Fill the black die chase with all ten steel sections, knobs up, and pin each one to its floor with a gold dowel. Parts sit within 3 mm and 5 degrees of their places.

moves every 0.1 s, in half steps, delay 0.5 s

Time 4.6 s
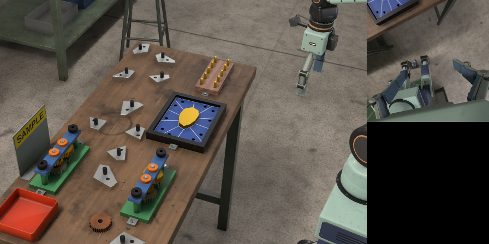C538 R604727592500600500548500588138e633625515

hold
B501499500
B505495500
B510489500
B515484500
B520479500
B524475499
B527471499
B529468499
B531467500
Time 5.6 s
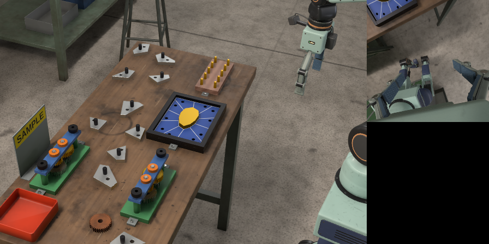C538 R603727596500600500548500588138e631625521

B533465500
B534464499
B534465499
B534465500
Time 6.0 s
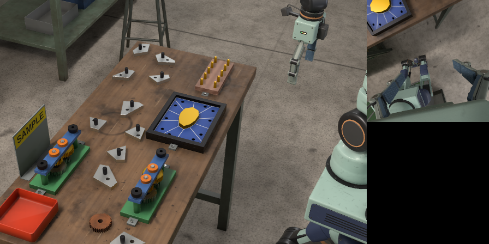C538 R599727612500600500548500588138e627625537

B532466500
B529469499
B526473499
B523476500
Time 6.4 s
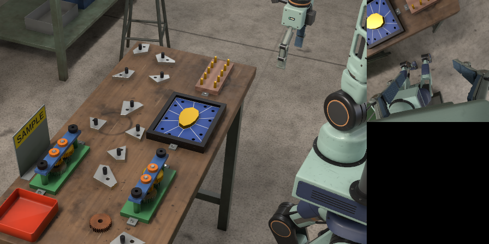C538 R594727632500600500549500587138e622625558

B518480500
B514484500
B510489500
B505495500
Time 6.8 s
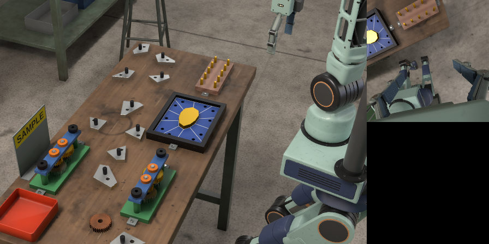C538 R589727652500600500549500587138e617625577

hold
hold
hold
hold
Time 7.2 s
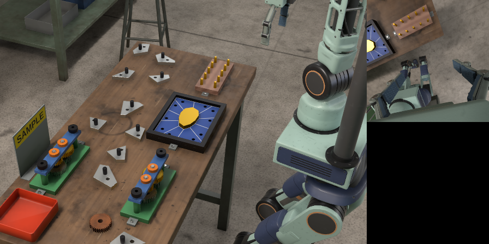C538 R587727663500600500549500587138e615625587

R489500497500500500460
R476500492500502500460
R454500485500502500460
R432500478500502500460
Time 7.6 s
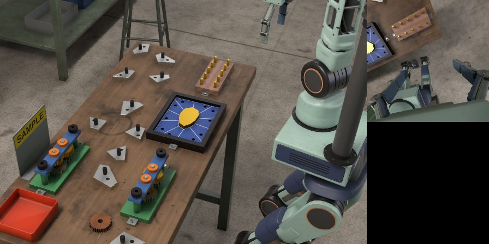C538 R586727663500600500549500587138e615625587

R411500470500504500460
R398500465499506501460
R393500462499506501460
R391500463499504501460
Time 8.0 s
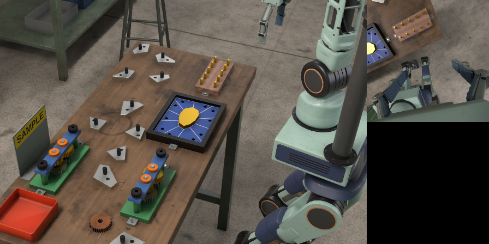C538 R583727662500600500550500587123e614625587

R389500463499504501467
R391502463500506503500
R390504462501506501500
R390506462500506500500
